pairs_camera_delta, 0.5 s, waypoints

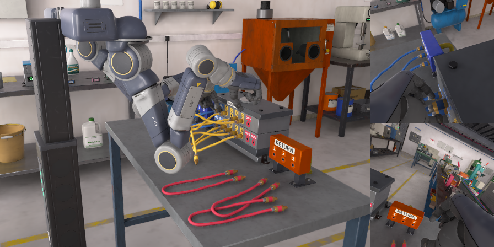R 187 -58 1088, 24 76 61, 90 -41 16, 20, tips 15 23 125, 15 71 126, 6 43 74, -10 40 66, -21 40 59. L 141 -64 1655, 44 82 35, 44 14 -89, 17, tips 14 -24 124, 16 -70 125, 6 -43 71, -10 -40 64, -22 -39 56. Base. Camera 1445, 0 -95 -31

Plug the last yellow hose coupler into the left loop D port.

R: position x=+0 y=+0 z=+0 thumb thumb_x=-1 thumb_y=+1 thumb_z=+0 index index_x=+0 index_y=+0 index_z=+0 middle middle_x=+0 middle_y=+0 middle_z=+0 ring ring_x=+0 ring_y=+0 ring_z=-1 little little_x=+0 little_y=+0 little_z=+0 | L: position x=-70 y=-45 z=-26 rotation rx=+3.0 ry=+28.2 rz=+10.7 grip=-1 thumb thumb_x=+1 thumb_y=+0 thumb_z=+0 index index_x=+0 index_y=+0 index_z=+0 middle middle_x=+0 middle_y=+0 middle_z=+2 ring ring_x=+0 ring_y=+0 ring_z=+2 little little_x=+0 little_y=+0 little_z=+3 | base forward=+0 left=+0 turn_left=+0.0
